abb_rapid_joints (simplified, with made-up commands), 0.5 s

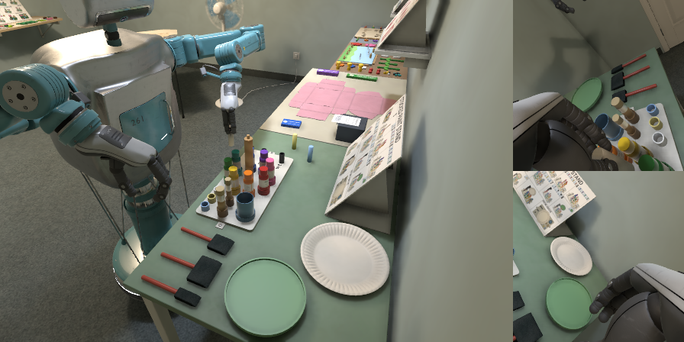R joints 119 77 -85 113 94 -74 16, 488 -333 1073, 0 0 -100, 92 39 0, 36, tips 15 21 124, 22 72 125, 4 72 125. L joints 107 49 -87 131 80 -60 30, 413 80 979, 0 1 -100, -54 84 0, 10, tips 15 -33 125, 21 -58 125, 4 -58 125. Torso joints 237. Base. Camera 854 -592 1419, -37 71 -61, 89 45 -1
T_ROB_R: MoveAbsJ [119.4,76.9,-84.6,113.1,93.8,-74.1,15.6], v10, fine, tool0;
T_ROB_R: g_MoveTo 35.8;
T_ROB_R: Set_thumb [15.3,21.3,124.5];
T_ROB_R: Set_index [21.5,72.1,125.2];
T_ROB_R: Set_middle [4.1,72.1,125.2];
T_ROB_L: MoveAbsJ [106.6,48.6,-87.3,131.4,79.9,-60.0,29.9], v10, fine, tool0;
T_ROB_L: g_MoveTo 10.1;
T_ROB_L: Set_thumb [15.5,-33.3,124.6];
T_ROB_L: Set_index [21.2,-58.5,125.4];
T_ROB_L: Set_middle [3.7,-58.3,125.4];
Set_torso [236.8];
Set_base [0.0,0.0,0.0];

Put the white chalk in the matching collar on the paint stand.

T_ROB_R: MoveAbsJ [119.3,76.9,-84.7,113.1,93.8,-73.9,15.7], v10, fine, tool0;
T_ROB_R: g_MoveTo 36.4;
T_ROB_R: Set_thumb [15.4,20.8,124.5];
T_ROB_R: Set_middle [4.2,71.3,125.2];
T_ROB_L: MoveAbsJ [100.6,31.9,-91.1,125.3,68.3,-57.3,35.7], v200, fine, tool0;
T_ROB_L: g_MoveTo 0.0;
T_ROB_L: Set_thumb [15.5,-45.3,120.6];
T_ROB_L: Set_index [20.2,-51.5,122.4];
T_ROB_L: Set_middle [4.1,-54.2,123.5];
Set_torso [237.6];
Set_base [0.3,0.0,0.0];
